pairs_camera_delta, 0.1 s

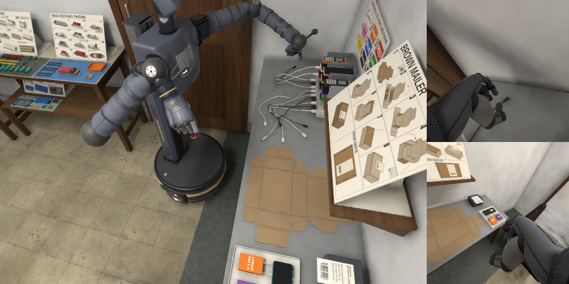R -53 -45 849, 38 50 78, 30 73 -62, 13, tips 17 28 106, 17 67 108, 6 43 74, -10 40 66, -22 39 60. L 508 -518 1553, 46 44 78, 37 70 -61, 9, tips 18 -30 107, 18 -64 108, 7 -43 74, -10 -40 66, -22 -39 60. Base. Camera 1804, -6 -63 -77

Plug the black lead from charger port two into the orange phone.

R: position x=+1 y=+1 z=+0 grip=+1 thumb thumb_x=+0 thumb_y=-1 thumb_z=+0 index index_x=+0 index_y=+1 index_z=-1 middle middle_x=+0 middle_y=+0 middle_z=+0 ring ring_x=+0 ring_y=+0 ring_z=+0 little little_x=+0 little_y=+0 little_z=+0 | L: position x=-3 y=+15 z=+52 rotation rx=+0.1 ry=-3.4 rz=-4.3 grip=+1 thumb thumb_x=+0 thumb_y=+0 thumb_z=+0 index index_x=-1 index_y=-1 index_z=+0 middle middle_x=+0 middle_y=+0 middle_z=+0 ring ring_x=+0 ring_y=+0 ring_z=+0 little little_x=+0 little_y=+0 little_z=+0 | base forward=+0 left=+0 turn_left=+0.0
